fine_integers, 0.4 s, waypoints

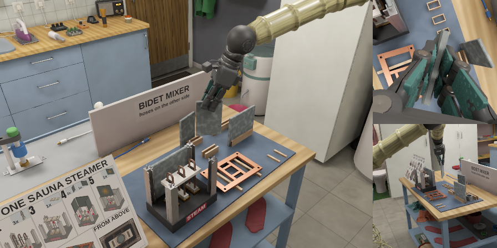R 755 -81 273, 29 28 -92, 71 -70 1, 9. Camera 221 668 788, 54 -64 -54, -77 -64 -2
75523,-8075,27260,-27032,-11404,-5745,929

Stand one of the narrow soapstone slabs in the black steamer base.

72704,-2837,32357,-29591,-5414,-6431,0
